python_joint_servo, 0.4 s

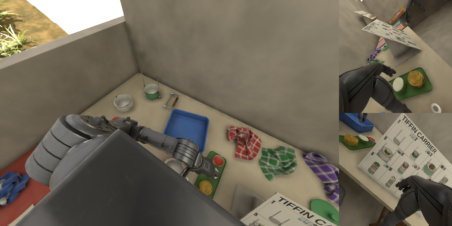R joints 27 117 -133 133 -87 -47 150, 59 -401 917, 0 0 -100, 100 0 0, 81, tips 13 -10 103, 18 89 104, 3 90 105, -11 90 102, -24 88 86. L joints 23 30 -72 136 24 -75 14, 246 -38 925, 0 0 -100, -32 95 0, 81, tips 13 10 103, 20 -88 105, 5 -89 105, -8 -34 56, -18 -33 51. Torso joints 815. Base. Head 35 55. Camera 110 40 1475, 47 33 -82, 57 -82 0
right.servo_j([0.475, 2.039, -2.323, 2.321, -1.524, -0.812, 2.609])
right.gripper.move(0.081)
right.move_thumb(0.013, -0.010, 0.103)
right.move_index(0.018, 0.089, 0.104)
right.move_middle(0.003, 0.090, 0.105)
right.move_ring(-0.011, 0.090, 0.102)
right.move_little(-0.024, 0.088, 0.086)
left.servo_j([0.398, 0.515, -1.265, 2.374, 0.419, -1.310, 0.236])
left.gripper.move(0.081)
left.move_thumb(0.013, 0.010, 0.103)
left.move_index(0.020, -0.088, 0.105)
left.move_middle(0.005, -0.089, 0.105)
left.move_ring(-0.008, -0.034, 0.056)
left.move_little(-0.018, -0.033, 0.051)
torso.move(0.815)
base.move(0.000, 0.000, 0.000)
head.move(0.610, 0.960)

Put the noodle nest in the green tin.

right.servo_j([0.476, 2.038, -2.325, 2.322, -1.522, -0.813, 2.607])
left.servo_j([0.491, 0.362, -1.423, 2.270, 0.398, -1.305, 0.293])
left.move_index(0.020, -0.090, 0.105)
left.move_middle(0.005, -0.090, 0.105)
left.move_little(-0.018, -0.032, 0.051)
